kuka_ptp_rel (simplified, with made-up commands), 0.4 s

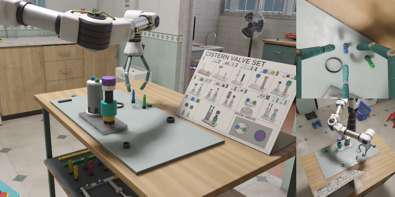R joints 62 64 -56 83 -104 95 -59, 545 -421 885, 0 0 -100, -28 -96 0, 57, tips 0 -35 199, 31 18 199, -30 17 200. Torso joints 350. Base. Camera -410 -1216 1240, 76 57 -31, 61 -80 3

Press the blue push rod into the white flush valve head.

PTP_REL {A1 -1.13, A2 -0.19, A3 -0.35, A4 -0.47, A5 -0.35, A6 -1.52, A7 -0.23}
GRIP(42.0)
SET_thumb({thumb_x 0.0, thumb_y 6.9, thumb_z 0.1})
SET_index({index_x -5.7, index_y -3.2, index_z 0.1})
SET_middle({middle_x 7.0, middle_y -4.2, middle_z 0.1})
